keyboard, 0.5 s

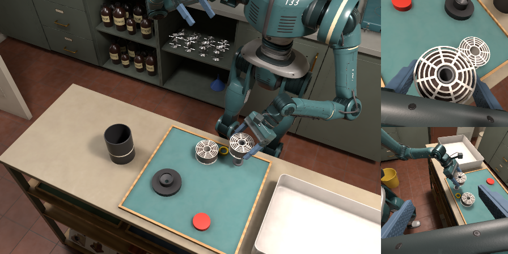R 40 657 1023, 58 54 -62, -59 -25 -77, 110. L 181 973 719, -64 72 -28, -41 0 91, 83. Base. Camera 1932, 0 77 64, 100 -1 0

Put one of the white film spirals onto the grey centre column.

L> d10 f22 s22 x11
